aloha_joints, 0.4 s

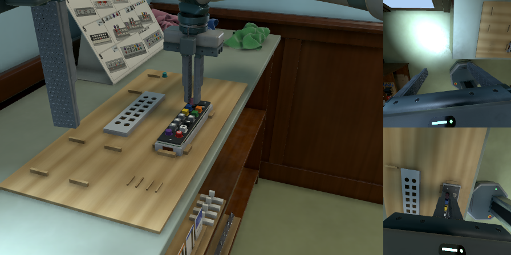R joints 81 62 -82 119 -94 92 -25, 515 -344 56, 0 0 -100, -99 16 0, 12. L joints 112 48 -87 108 -70 103 -117, 540 260 283, 0 0 -100, 0 -100 0, 128. Torso joints 602. Base. Camera 358 489 459, 16 -85 -50, -98 -19 1
[1.957, 0.833, -1.525, 1.878, -1.218, 1.802, -2.049, 1.00, 1.418, 1.090, -1.432, 2.069, -1.633, 1.602, -0.441, 0.09, 0.602, 0.000, 0.000, 0.000]

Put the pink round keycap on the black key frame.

[1.956, 0.833, -1.525, 1.878, -1.218, 1.802, -2.049, 1.00, 1.405, 1.091, -1.436, 2.067, -1.645, 1.591, -0.445, 0.05, 0.602, 0.000, 0.000, 0.000]
